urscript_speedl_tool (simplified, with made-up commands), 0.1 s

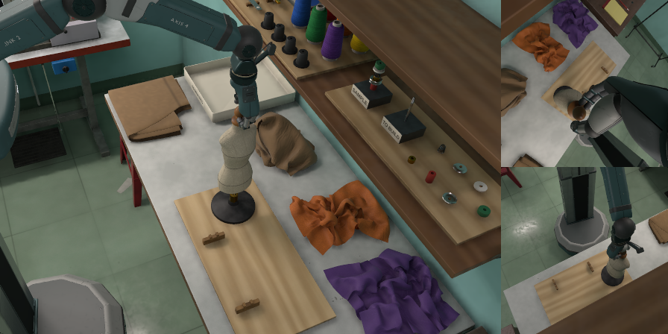R 32 890 1031, -24 80 55, 31 60 -74, 35, tips 15 22 124, 23 72 125, 7 72 125. Camera 1317, 5 73 68, 100 -7 0

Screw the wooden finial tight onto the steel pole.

speedl(in_tool([0.010, -0.002, -0.001, 0.00, -1.30, -1.72]), a=5)
rq_move(160)
set_thumb([0.000, 0.000, 0.000])
set_index([0.000, 0.000, 0.000])
set_middle([0.000, 0.000, 0.000])
